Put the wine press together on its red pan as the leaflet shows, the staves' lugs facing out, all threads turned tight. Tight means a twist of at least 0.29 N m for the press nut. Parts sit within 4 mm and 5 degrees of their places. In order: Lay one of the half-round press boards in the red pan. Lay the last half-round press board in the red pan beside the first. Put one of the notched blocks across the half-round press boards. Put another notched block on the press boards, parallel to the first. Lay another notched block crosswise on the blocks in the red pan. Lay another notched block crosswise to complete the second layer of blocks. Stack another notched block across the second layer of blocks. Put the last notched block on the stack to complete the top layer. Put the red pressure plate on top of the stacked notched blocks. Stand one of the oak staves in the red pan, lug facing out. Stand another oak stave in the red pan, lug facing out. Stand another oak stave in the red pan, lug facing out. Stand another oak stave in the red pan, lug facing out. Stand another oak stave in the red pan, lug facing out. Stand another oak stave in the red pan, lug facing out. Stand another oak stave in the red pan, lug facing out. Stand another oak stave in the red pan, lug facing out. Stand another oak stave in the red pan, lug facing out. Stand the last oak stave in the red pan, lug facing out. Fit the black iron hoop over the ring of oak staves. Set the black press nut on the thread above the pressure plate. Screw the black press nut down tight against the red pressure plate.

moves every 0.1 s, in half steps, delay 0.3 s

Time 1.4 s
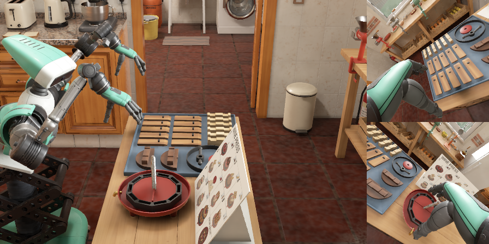C527 R445679613500600500600500508096t515488623i521606624m504606625r487607622l472604602e373688572 L438681732499600500400499492096t515512623i521394624m504394625r487393622l472396602e377668798

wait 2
R499502503503500501500
R500504507508500502500
R499508514513500502500
R499510519518500503500
R498514524525500506500
R497514530530500508500
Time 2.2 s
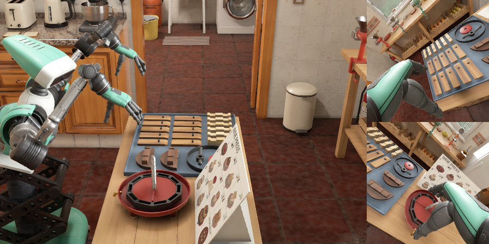C527 R445679615499600504600501508096t515488623i521606624m504606625r487607622l472604602e373688572 L438681732499600500400499492096t515512623i521394624m504394625r487393622l472396602e377668798

R495514535536502509500
R494512538541502511500
R492508542548504514500
R489502544554506517500
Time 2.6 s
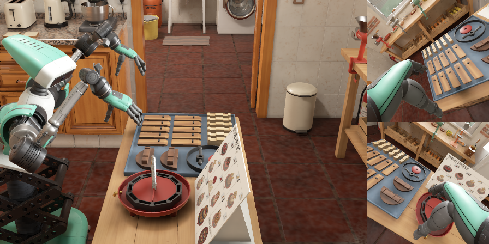C527 R444682621494598521600504508096t515488623i521606624m504606625r487607622l472604602e372690571 L438681732499600500400499492096t515512623i521394624m504394625r487393622l472396602e377668798

R487498545560508523500
R486490543563510528500
R485480541568512532500
R486470536572514536500
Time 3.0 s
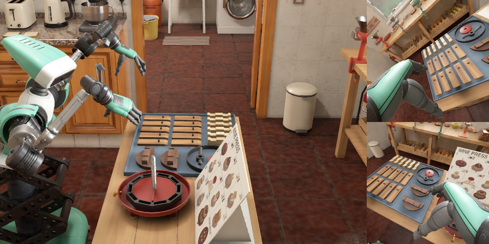C527 R442683631485583554599513508096t515488623i521606624m504606625r487607622l472604602e370694569 L438681732499600500400499492096t515512623i521394624m504394625r487393622l472396602e377668798

R490460527576518543500
R494450513580520550500
R500444500583520555500
R510440485586520561500
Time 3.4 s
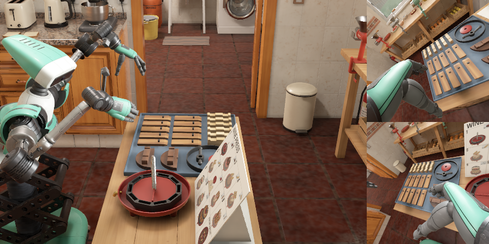C527 R439677640475543587593534511096t515488623i521606624m504606625r487607622l472604602e365698567 L438681732499600500400499492096t515512623i521394624m504394625r487393622l472396602e377668798

R520438467589520569500
R528442449592520574500
R538450431594520577500e455502498
R547460417595520579500e455492498 Le497496499
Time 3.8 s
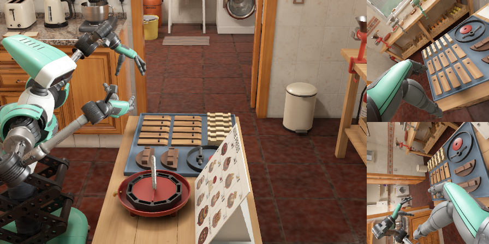C527 R440662640484477596575561527096t515488623i521606624m504606625r487607622l472604602e358701566 L438681732499600500400499492096t515512623i521394624m504394625r487393622l472396602e377668798

R553468409596518576500e456486500
R557478411594518566500e470490501
R554468422587522549500e482490501
R549466441570526533500e500496500
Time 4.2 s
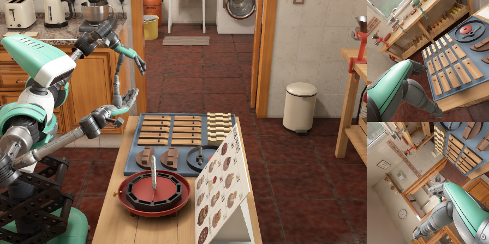C527 R450650624526425561543566562096t515488623i521606624m504606625r487607622l472604602e350702565 L438681732499600500400499492096t515512623i521394624m504394625r487393622l472396602e376668798

R544464465553530523500e514496501
R541472490535532521500e531502501
R540496513520530530500
R534518534509520539500
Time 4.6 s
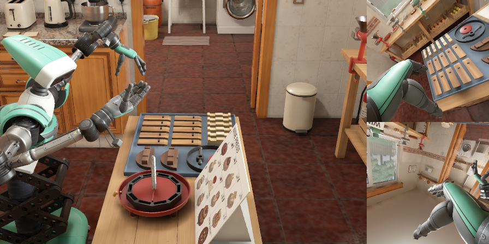C527 R463644607559419509537536586096t515488623i521606624m504606625r487607622l472604602e347700565 L438681732499600500400499492096t515512623i521394624m504394625r487393622l472396602e376668798

R525542550506508550500
R516570567509494562500
R509590571525486574500e550516506
R506604561545488585500e552510506
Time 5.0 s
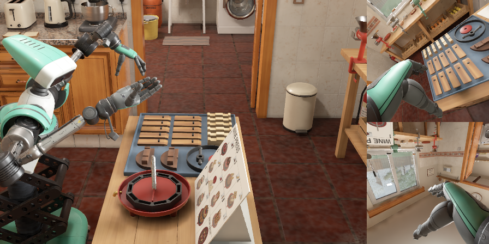C527 R472646610576436487544535583096t515488623i521606624m504606625r487607622l472604602e353700565 L438681732499600500400499492096t515512623i521394624m504394625r487393622l472396602e376668798

R503600545558500587500e550506510
R500584528561512580500e548502511
R497568515559520570500e539496512
R495554507557528562500e534496510
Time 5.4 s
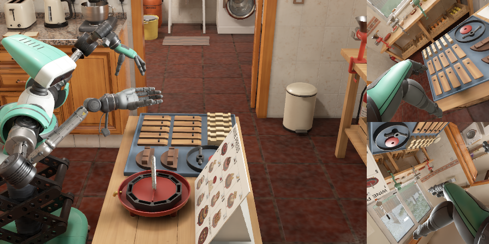C527 R474667623598488486518533593096t515488623i521606624m504606625r487607622l472604602e363703566 L438681732499600500400499492096t515512623i521394624m504394625r487393622l472396602e376668798

R492544502554534557500e532494511
R491536501551538551500e529494511
R493528500546540547500e524490509
R491524501543540542500e522488510
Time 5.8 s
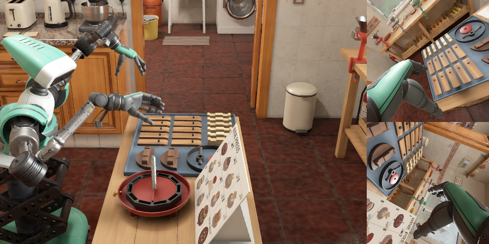C527 R473683626587543477524503597096t515488623i521606624m504606625r487607622l472604602e371703569 L438681732499600500400499492096t515512623i521394624m504394625r487393622l472396602e376668798

R489518502539542540500e522488510
R487516501537542536500e523488512
R489512502535542535500e523488512
R489508502532542530500e518484510
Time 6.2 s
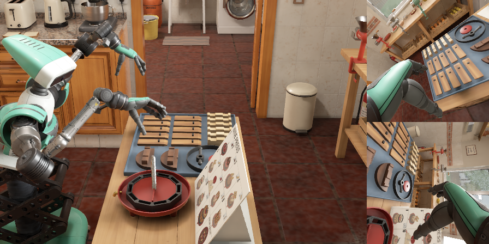C527 R470690625560577476551486585096t515488623i521606624m504606625r487607622l472604602e376701571 L438681732499600500400499492096t515512623i521394624m504394625r487393622l472396602e376668798

R489504502528542528500e518484510
R489502502524542525500e515484510
R490502503522540522500
R492498502519536517500
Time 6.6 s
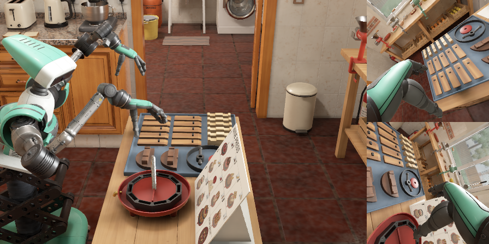C527 R467693626532593482578485561096t515488623i521606624m504606625r487607622l472604602e380699574 L438681732499600500400499492096t515512623i521394624m504394625r487393622l472396602e376668798

R491500501516534516500 L498500501
R493498500514530515500e509484507
R496496500512528512500
R495496499511524510500
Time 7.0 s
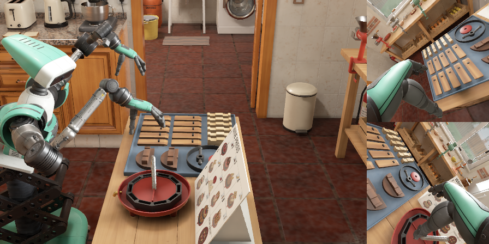C527 R465694626513599490593491536096t515488623i521606624m504606625r487607622l472604602e383696576 L438681732499600500400499492096t515512623i521394624m504394625r487393622l472396602e376668798

R495498499509520507500
R496496500506518506500
R498496501503514505500
R498498501502508503500
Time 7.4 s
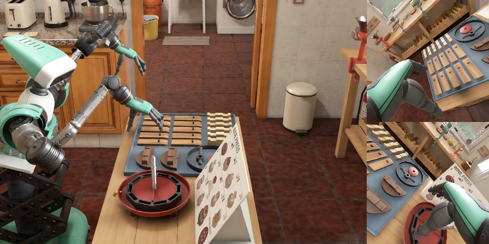C527 R463693626503600497599497517096t515488623i521606624m504606625r487607622l472604602e385694577 L438681732499600500400499492096t515512623i521394624m504394625r487393622l472396602e376668798

R499498498501504502500
R499498498
hold
hold
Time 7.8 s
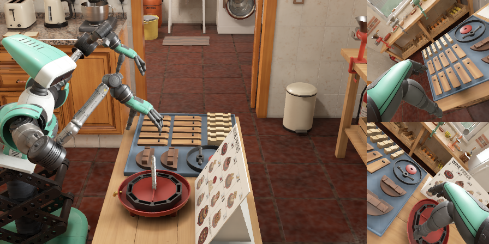C527 R463693627500600499600500508096t515488623i521606624m504606625r487607622l472604602e386693578 L438681732499600500400499492096t515512623i521394624m504394625r487393622l472396602e376668798

R498498501 L500498500
R496486500502500499500e501496502 L497486499e514508496
R496470500e503488505 L495470499e522504494
R496454500e503476510 L493456500501500497500e519492493
R494444501499500498500e505466513 L493444500e513478490
R496446500e506468515 L494446501e513476486
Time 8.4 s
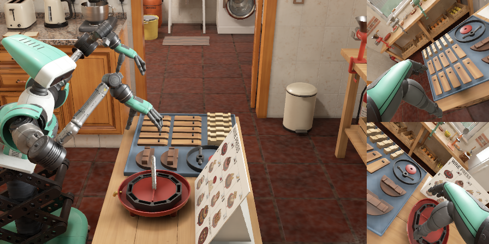C527 R462692627500600500600500508096t515488623i521606624m504606625r487607622l472604602e386693578 L438680732499600500400499492096t515512623i521394624m504394625r487393622l472396602e377668798

R499454498e504468514 L500454500e507476489
R502456499e500464512 L502458499e503472489
R500464500e496466509 L502464499e500472493
R498462501e496466509 L500462500e499472491
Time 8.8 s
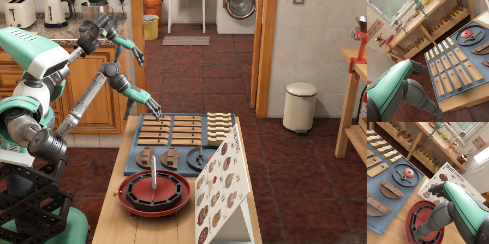C527 R461681627501600500600499507096t515488623i521606624m504606625r487607622l472604602e387687581 L437669732501600501400501492096t515512623i521394624m504394625r487393622l472396602e380665796

R501460502e497464511 L500458500e499470491
R502460499e498464513 L500460500e499472491
R503460501e498462513 L502460499e500472488
R503462501e498466513 L503462501e500474488
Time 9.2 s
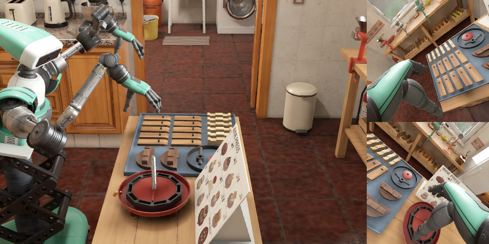C527 R461672626501600500600499508096t515488623i521606624m504606625r487607622l472604602e387679583 L437661732500600501400501492096t515512623i521394624m504394625r487393622l472396602e381659794

R503468501e501470513 L503466501499500503500e502480487
R503474501499500503500e501476513 L504474500e505486488
R503488501e503490512 L504488500e509500488
R503498501e503502510 Le508510490
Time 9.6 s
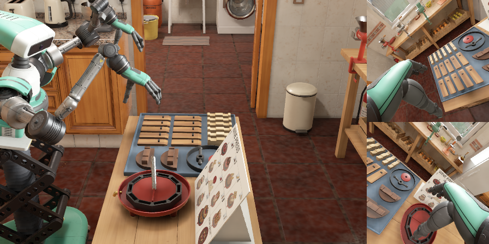C527 R462664626501600500600499507096t515488623i521606624m504606625r487607622l472604602e387672586 L437652732500600501400500492096t515512623i521394624m504394625r487393622l472396602e381653791

Re503508505 L502502499
hold
hold
hold
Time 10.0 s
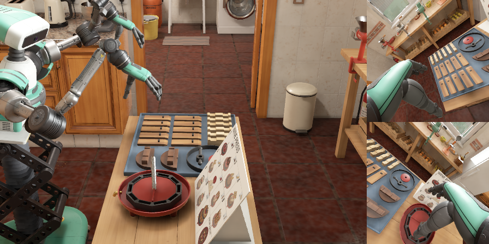C527 R462661627500600500600500507096t515488623i521606624m504606625r487607622l472604602e387669588 L438649732499600500400499492096t515512623i521394624m504394625r487393622l472396602e382653789

B501500497
B503499489
B507498477
B511497464
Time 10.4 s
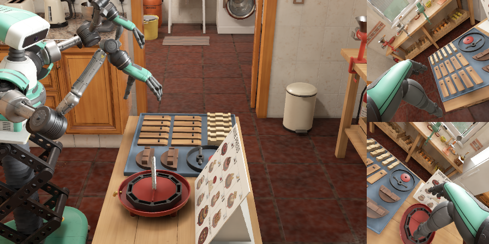C527 R463661627500600500600500507096t515488623i521606624m504606625r487607622l472604602e387670588 L438649732499600500400499492096t515512623i521394624m504394625r487393622l472396602e383653789

B515496452
B518494442
B521493433
B523493426
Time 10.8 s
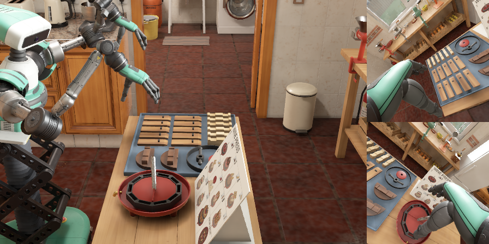C527 R461661618500600500600500501096t515488623i521606624m504606625r487607622l472604602e384670584 L443649724500600500400500498096t515512623i521394624m504394625r487393622l472396602e391653784

L499498498 B524493421
B525492419
B525492419
B524492421
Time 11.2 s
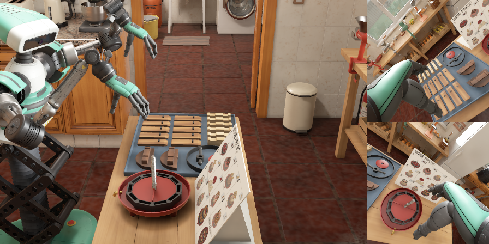C527 R453661589500600500599500483096t515488623i521606624m504606625r487607622l472604602e371670570 L455649697499600500401499517096t515512623i521394624m504394625r487393622l472396602e416653766

B523492425
B521493432
B518495440
B515496450
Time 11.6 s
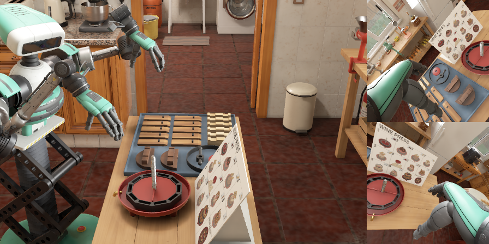C527 R437661557500600500592500461096t515488623i521606624m504606625r487607622l472604602e352670558 L464649662499600501408499539096t515512623i521394624m504394625r487393622l472396602e440653738

B512496461
B509497473
B504499486
hold
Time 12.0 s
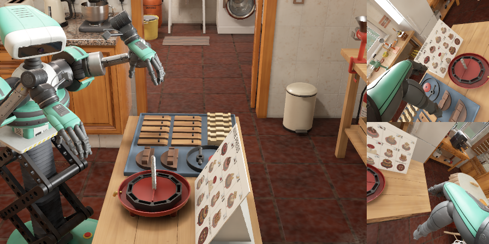C527 R419661536500600500584500445096t515488623i521606624m504606625r487607622l472604602e336670552 L464649634500600501416499555096t515512623i521394624m504394625r487393622l472396602e455653713

hold
hold
hold
hold
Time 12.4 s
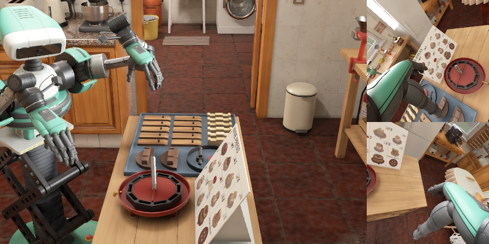C527 R413661530500600500581500441096t515488623i521606624m504606625r487607622l472604602e331670550 L463649626500600501419499559096t515512623i521394624m504394625r487393622l472396602e458653706

hold
Lr500504501
Li501500500m501500500r500524499l501512505
Li502500500m502500500r501558481l504543504
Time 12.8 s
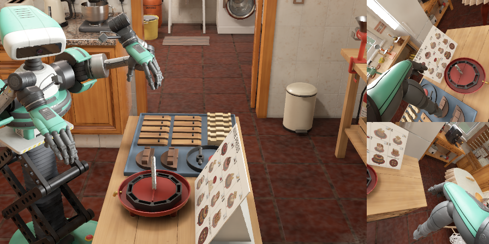C527 R413661531500600500581500441096t515488623i521606624m504606625r487607622l472604602e331669550 L463649627500600501419499559096t515512623i521394624m504394625r487393622l472396602e458653706

Li502500500r502559455l507562480
Lr502536451l505548456
Lr501510469l502520458
Lr501501490l500501477
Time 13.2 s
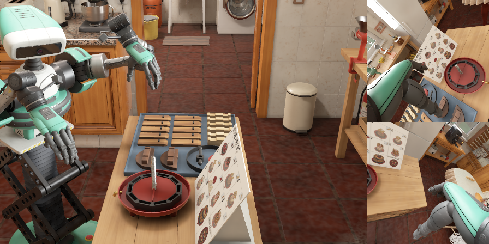C527 R413661531500600500581500441096t515488623i521606624m504606625r487607622l472604602e331669550 L463649627500600501419499559096t515512623i522395624m505394625r487425619l473414609e458653706

Lr501500498l500499493
R498500501 L502502503t500496501i500507501m500504500r500499495l501500497
R493500504 L507512512t500491501i500512501m500509500e502502524
R485510511 L515530521500498500500t500489501i501514501m500512500e503500549
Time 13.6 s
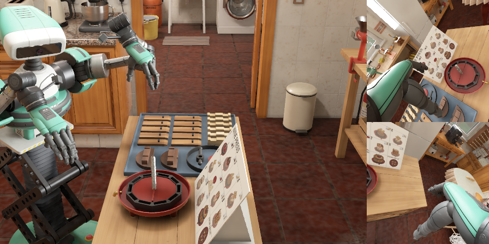C527 R413661531500600500581500441096t515488623i521606624m504606625r487607622l472604602e331669550 L463649627500600501419499559096t515512623i523394624m506394625r490461571l478461563e458653706

R474538520 L523558535500494500500t500487500i501512500m500512500e503508572
R467572526 L528584544500488500500t500488500i500511500m500512500e503526580
R462594529 L531600549500480500500t500488500i500511500m500512500
R462596527 L532612551500476500500t500487500i500511500m500512500
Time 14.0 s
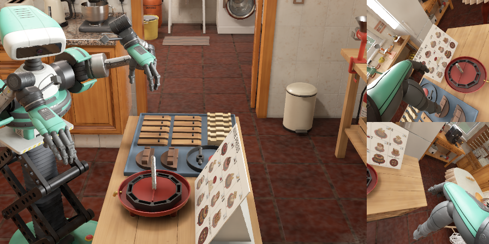C527 R412662531500600500581500441096t515488623i521606624m504606625r487607622l472604602e330670550 L465652629500600501419499558084t515504624i523407626m506403625r490460566l479461560e458653711

R471576522 L535616551500472500500t500488500i500505500m500512500
R482548513 L535616551500472500500i500505500m500505500
R492522507 L535616551500472500500t500498500m500505500
L534616550500470500500t500502500i500501500m500501500
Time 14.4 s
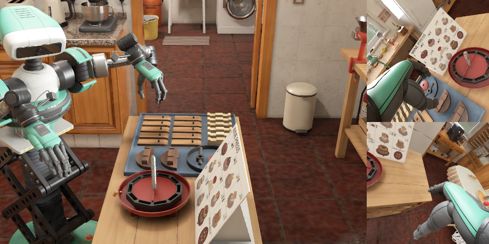C527 R405679537500600500581500441096t515488623i521606624m504606625r487607622l472604602e314678551 L470672639500600501412500548054t515488624i524421626m506418625r490460566l479461560e458661727

L534618550500470500500t500494499i500504499m500505499r500500499l500499499
L533618548500470500500t500498500i500501500m501501500r500499500l500499500
L531618549500472500500t500494499i500504499m500503499r500500499l500500499
L529616546500476500500t500501500i500499500m500499500r500500501l500500501
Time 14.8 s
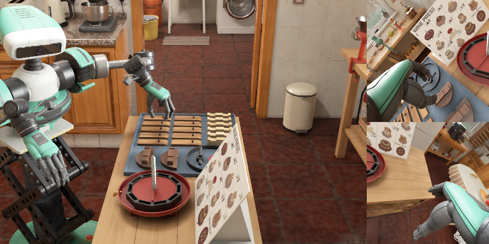C527 R402686539500600500581500441096t515488623i521606624m504606625r487607622l472604602e308679551 L477696650500600500404500529041t515482624i524426626m506426625r490460566l479461560e454670739

L527608542500482500500
L523594535500488500500
L516568523499492498500
L508544514
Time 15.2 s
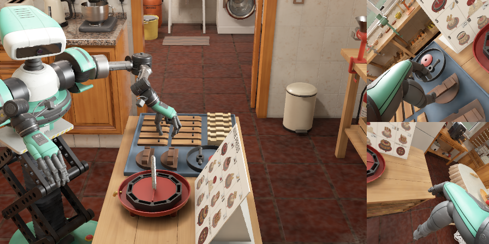C527 R402686539500600500581500441096t515488623i521606624m504606625r487607622l472604602e308679551 L483721660500600500400500509034t515477624i524429625m506428625r490460566l478461559e450676747

L503520505
hold
hold
hold
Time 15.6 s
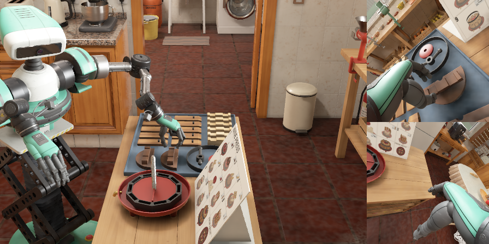C527 R402686539500600500581500441096t515488623i521606624m504606625r487607622l472604602e308679551 L487736665500600500400500503037t515479624i524427625m506427625r490460566l478461560e448679750

hold
hold
L499498498
hold
L500498500
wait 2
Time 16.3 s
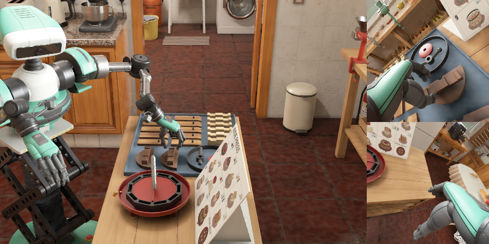C527 R402686539500600500581500441096t515488623i521606624m504606625r487607622l472604602e308679551 L487737665500600500400500503037t515479624i524427625m506427625r490460566l478461560e448679750

L497504506
L495512512501500502500
L495524512
L498532508
L499532505e501500497
L499524503
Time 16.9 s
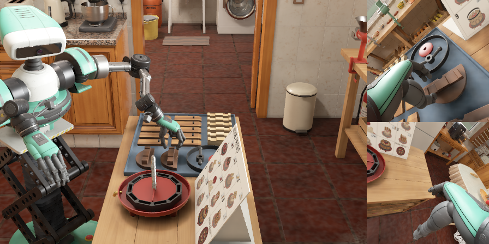C527 R402686539500600500581500441096t515488623i521606624m504606625r487607622l472604602e308679551 L486738666500600500400500503037t515479624i524427625m506427625r490460566l478461560e447679751

hold
hold
L500498500502500499500
hold
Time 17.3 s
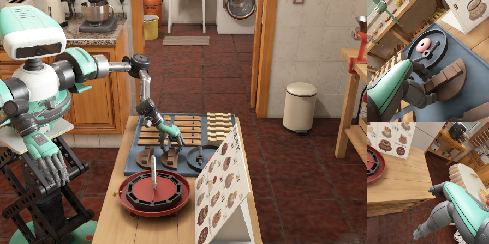C527 R402686539500600500581500441096t515488623i521606624m504606625r487607622l472604602e308679551 L486744667499600500400499503037t515479624i524427625m506427625r490460566l478461560e447680751

L500500500
Lt500498500i500502500m500502500
Lt500493500i500508500m500507500
Lt500489500i500511500m500511500
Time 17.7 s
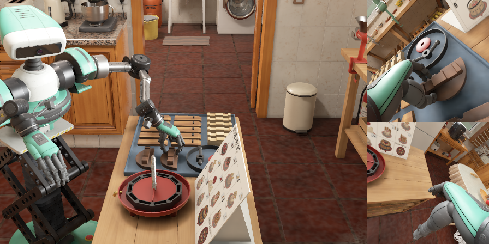C527 R402686539500600500581500441096t515488623i521606624m504606625r487607622l472604602e308679551 L486744667500600501400500503037t515479624i524427625m506427625r490460566l478461560e447680751

Lt500493500i500507500m500507500
Lt500493498i499503499m500503499r500500499l501500499
Lt502482494i498508497m500507496r500500497l501500497
Lt503471488i498514495m499512494
